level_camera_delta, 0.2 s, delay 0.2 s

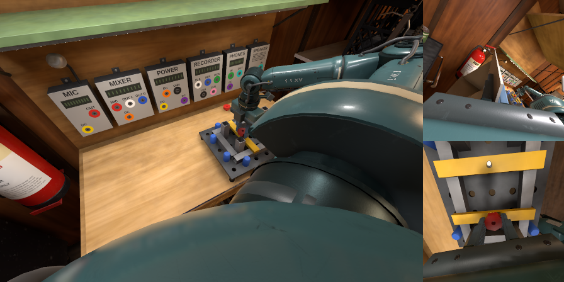R 120 448 451, 0 100 0, 62 0 -79, 33. L -554 141 -309, -6 1 100, 88 -48 6, 3. Base. Head -49 48. Camera 550, 0 74 67, 100 0 0

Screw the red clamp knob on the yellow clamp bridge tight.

R500500500500502500515 L504504521498504500498 B500500500
